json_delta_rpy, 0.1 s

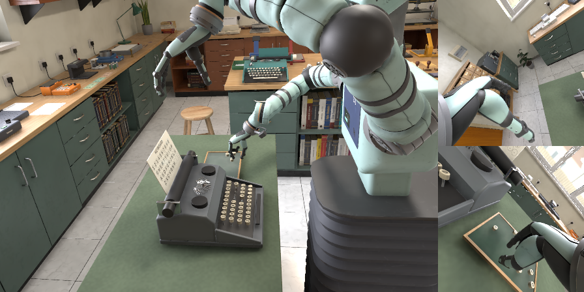R 422 -300 78, 2 2 -100, 100 4 2, 11, tips 13 23 105, 13 56 105, 5 37 62. L 469 239 545, 0 0 -100, -87 -50 0, 81, tips 13 10 103, 18 -89 104, 3 -90 105. Base. Camera 306 888 746, 14 -88 -46, -99 -12 -7

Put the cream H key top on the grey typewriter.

{"right": {"position": {"x": 10.7, "y": -24.0, "z": -4.6}, "rotation": {"roll": -0.2, "pitch": 0.1, "yaw": -3.0}, "grip": 0.13}}
